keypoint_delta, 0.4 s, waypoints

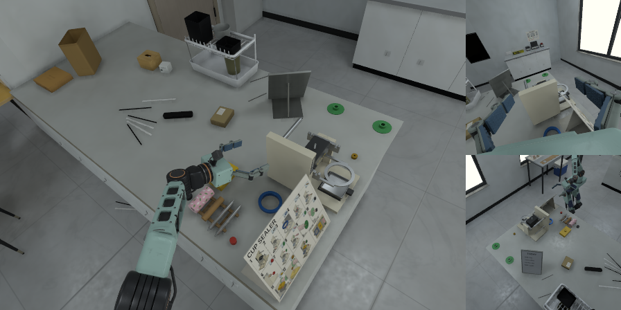R -15 758 597, 79 29 54, 58 -7 -81, 138. Base. Camera 1243, -9 78 62, 99 11 0

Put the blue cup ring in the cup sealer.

R462528504532553462463575424
